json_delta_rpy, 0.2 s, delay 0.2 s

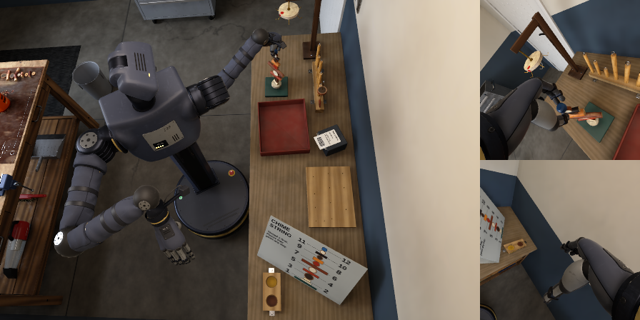R 497 -75 1363, 0 0 -100, 100 0 0, 96, tips 15 -12 123, 21 106 124, 4 106 125, -13 107 122, -28 104 102. L -227 632 1094, 1 0 -100, 57 -82 0, 27, tips 15 -26 124, 23 -68 125, 6 -68 125, -10 -40 66, -22 -39 59. Camera 783 125 2424, -39 7 -92, 43 90 -12

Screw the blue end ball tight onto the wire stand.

{"left": {"position": {"x": 0.6, "y": 0.0, "z": 0.9}, "rotation": {"roll": -0.2, "pitch": 0.2, "yaw": 10.7}, "grip": 0.20, "thumb": {"thumb_x": 0.0, "thumb_y": -2.0, "thumb_z": 0.0}, "index": {"index_x": 0.0, "index_y": 2.0, "index_z": 0.0}, "middle": {"middle_x": 0.0, "middle_y": 2.0, "middle_z": 0.0}}}
